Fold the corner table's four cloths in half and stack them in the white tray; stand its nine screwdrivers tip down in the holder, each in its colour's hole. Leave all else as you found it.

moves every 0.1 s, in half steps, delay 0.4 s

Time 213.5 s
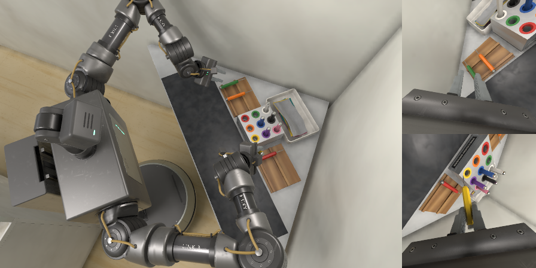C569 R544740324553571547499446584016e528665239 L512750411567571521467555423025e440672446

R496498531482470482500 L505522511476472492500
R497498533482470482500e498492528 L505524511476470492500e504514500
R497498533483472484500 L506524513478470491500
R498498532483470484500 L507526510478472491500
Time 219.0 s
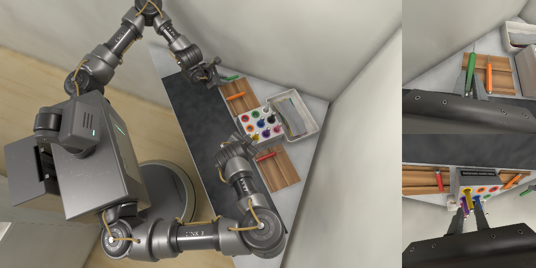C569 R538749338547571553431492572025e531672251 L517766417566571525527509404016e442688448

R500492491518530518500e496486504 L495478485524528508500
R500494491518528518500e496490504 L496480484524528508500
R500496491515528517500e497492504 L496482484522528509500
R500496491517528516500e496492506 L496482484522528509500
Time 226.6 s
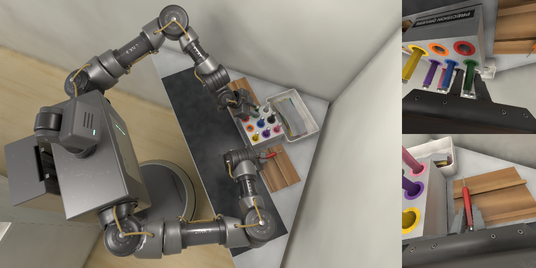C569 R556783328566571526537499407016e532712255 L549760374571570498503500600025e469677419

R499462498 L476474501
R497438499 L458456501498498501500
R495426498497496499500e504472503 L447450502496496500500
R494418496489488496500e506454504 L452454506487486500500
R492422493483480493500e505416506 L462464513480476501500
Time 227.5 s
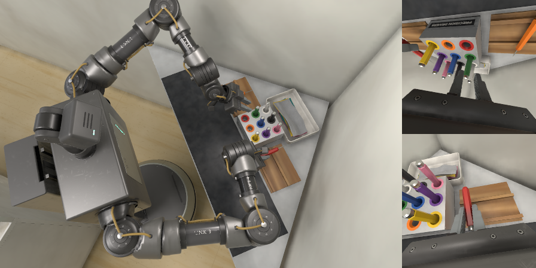C569 R554765327565571527543495410016e533704255 L538750375571570499496506600025e463669423

R492454493477470489500e482408496 L487492513475470499500
R493456495477470489500e479412497 L488494515475470499500
R494460496477472489500e479428495 L487494513476470501500
R494462496477470489500e484450490 L487494513475470499500
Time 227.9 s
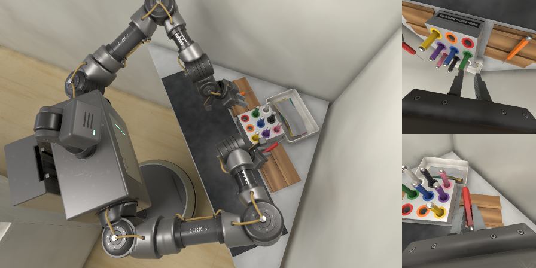C569 R552752326565571528559476423016e533683257 L534746378571571501475523594025e460667426

R494468496477470489500e488468486 L487496513477470498500
R495470498479472490500 L488498513477470498500
R494474501478472488500 L488500513477470498500
R494474501478470488500 L488500515477470498500
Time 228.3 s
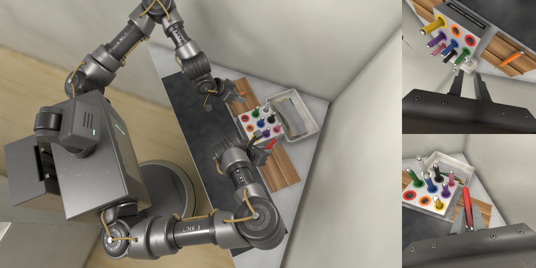C569 R551743325564570530571460443016e529665256 L531745381570571504455540580025e458666428

R493476504478470488500 L486502516477470498500
R494476505478470488500 L485502514476470496500
R492478506478470488500 L486502512476470496500
R492480506478470488500 L487502513476470496500
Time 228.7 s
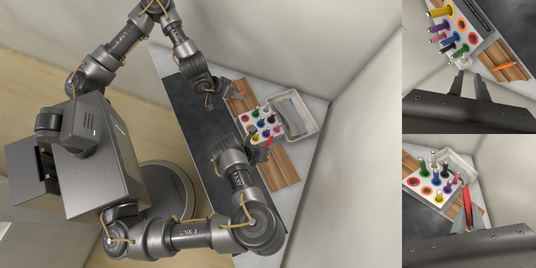C569 R550737325563570533577446466016e527659253 L528744384570571507441553561025e457666430

R492480506480470488500 L488502515476470496500e494496505
R491480509480470488500 L488504515476470496500
R491482509479470486500e492482497 L488502513476470496500
R491484509479470486500 L488504513476470496500
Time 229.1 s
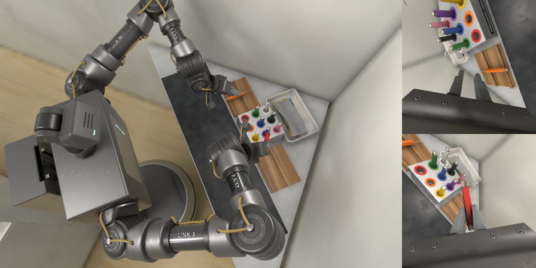C569 R548732326561570535577436493016e525656251 L525745387570571510431563536025e456667431

R492484511480470488500 L488504513476470496500
R492486511480470488500 L488504513476470496500
R494486510479470486500 L488504513478470496500
R492488511479470486500 L488504513477470494500
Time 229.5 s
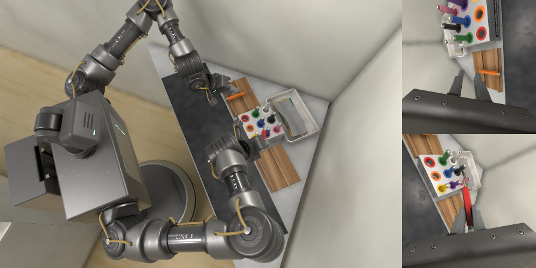C569 R547729327560570538569430519016e524653250 L523745390570571512428569508025e455667432

R490488512479470486500 L490504512477470494500
R491490513481470485500 L492504511477470494500
R493490513481470485500 L493506508477470494500e502498499
R493492513481470485500 L493506508475470495500e501496497
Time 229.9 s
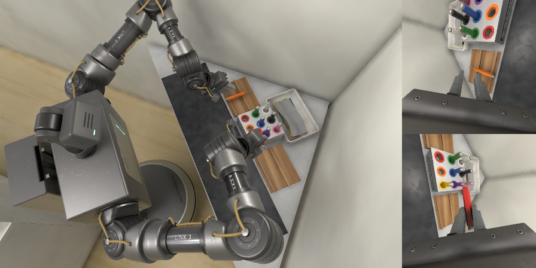C569 R545726330558570541555429544016e523651249 L520746393569571515432570481025e454668433

R493494513481470485500 L495506507477472494500
R492496515481470485500 L496506506477472494500
R491498518481470485500 L497508508477470494500
R492500520481470485500 L499510507476470492500
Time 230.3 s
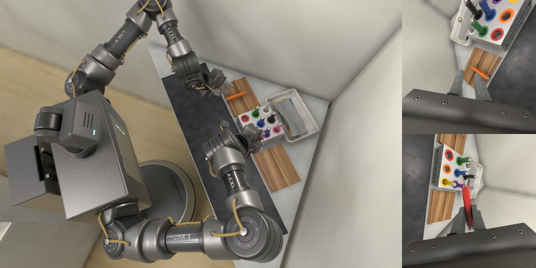C569 R543724332556570543535432564016e522650249 L519747395568571518442568454025e454668434

R492502520481470485500 L501512506476472492500
R493500521481470485500 L503514505476470492500
R493500526483470484500 L504514507477470494500
R494502528483470484500 L505516506477472494500
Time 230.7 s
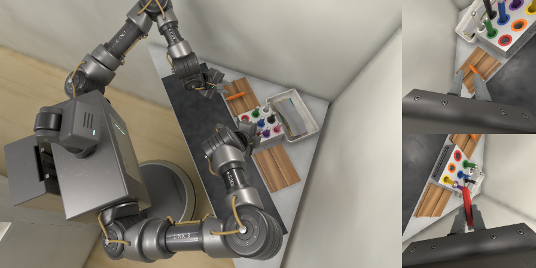C569 R542723336554570546512439579016e522650251 L518749396568571520457560432025e455669433

R493502530483470484500 L506518508476472492500
R494502532482470482500 L506520508476470492500
R492502533482470482500 L506522508476470492500
R493502535482470482500 L508524507478470491500e506518499
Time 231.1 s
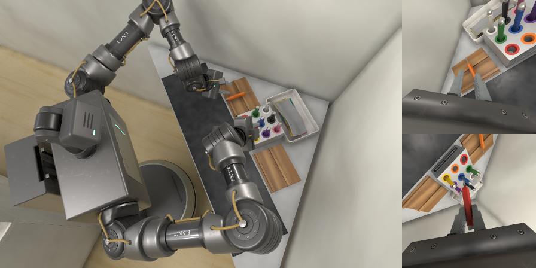C569 R540723341552570548487451586016e522650253 L519752398567571522477548416025e456672433

R492502538483470484500 L508526507477472489500e506520499
R493504539485470483500 L508526507477472489500
R492504542484470481500 L510530506476472492500
R494508546484470481500 L511536508476472492500
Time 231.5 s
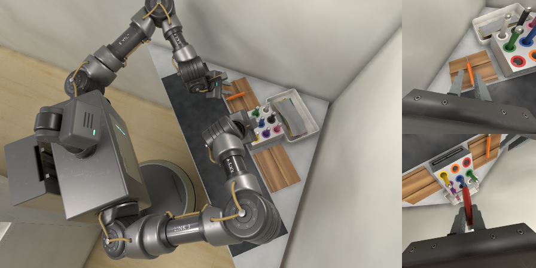C569 R539724348550571550463465586016e522651258 L520756399566571524499533406025e457676434

R494518550484472481500 L516546510477472489500
R496532554485474483500 L518558509478474491500
R499550552487478487500 L515556508484482495500
R502562544490484489500e502538548 L510542506491492496500
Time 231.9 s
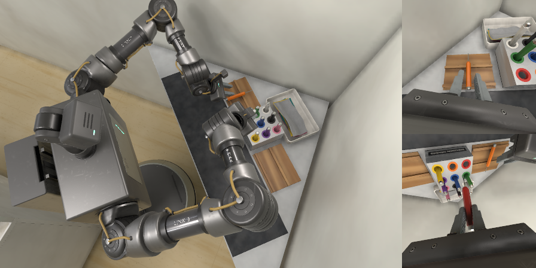C569 R537725356548571552441482579016e521651265 L522763401566571526521516403025e458682434

R503558528e503536537 L505522502
R500542518498496496500e503528523 L500508500
R499520507
hold
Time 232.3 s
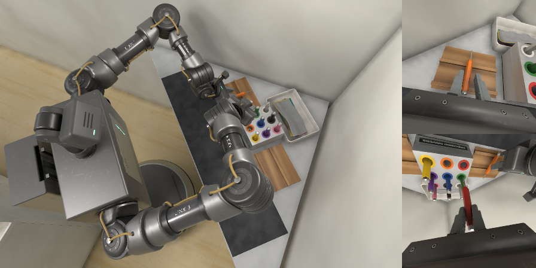C569 R537733367546571553427497568016e521656275 L526773403565571526536501407025e458692435

hold
hold
hold
hold
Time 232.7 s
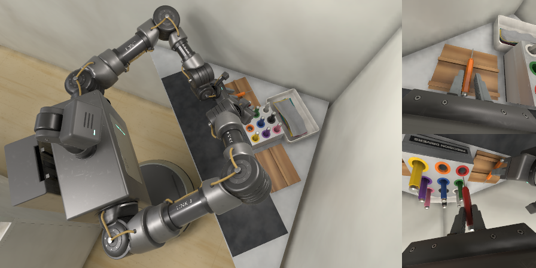C569 R537741371547571553425500566016e521662281 L526776403566571526537500407025e457695436

R501500497
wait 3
R500508500 L500502500
R498520501 L500506500
R497534499 L500512500
R497544499 L500516500
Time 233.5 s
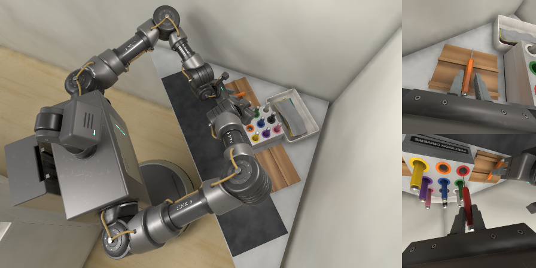C569 R537741370547571553425500566016e522662281 L526776403566571526537500407025e457695436

R497544499 L500516500e495522503
R497540499 L500516500e493528508
R499534498 L498516501e493524504
R499532498 L500516500e498514501
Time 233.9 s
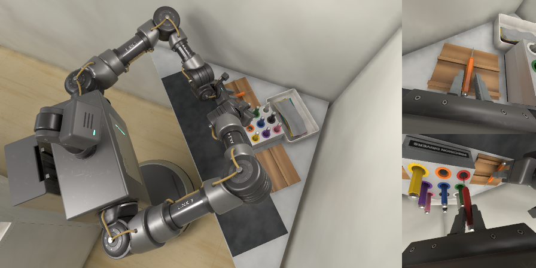C569 R537746370547571553425500566016e522665282 L526777403566571526536500407025e457696436

R500530500 L500514500e498510501
R500530500 L499508498e497508499
R500524500 L500504500
R498518501
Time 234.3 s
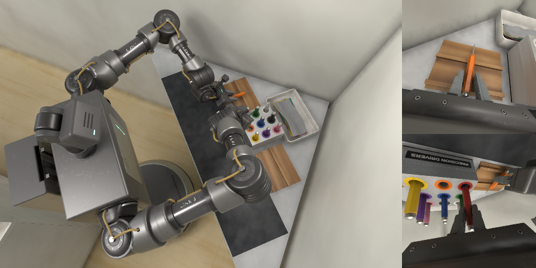C569 R537754370547571553425500566016e524671283 L526781403566571526537500407025e456701437

L500500500
hold
hold
R499500498500500500510 L500500500500500500494
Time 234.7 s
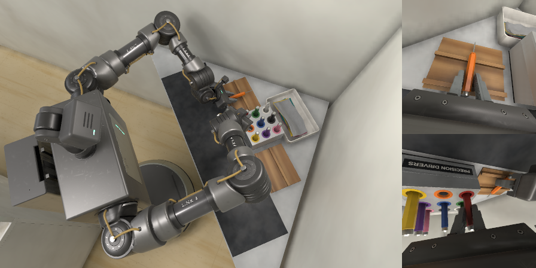C569 R537759370547571553425500566016e525675284 L526782403566571526537500407025e456703437

R500500500500500500509
R500500500
L500498500500500500494
L498498501500500500494
hold
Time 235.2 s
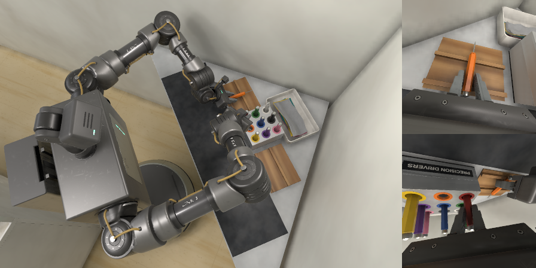C569 R537760370547571553425500566020e525676284 L526783403566571526536500407025e456703437

L499500498500500500494
hold
hold
hold
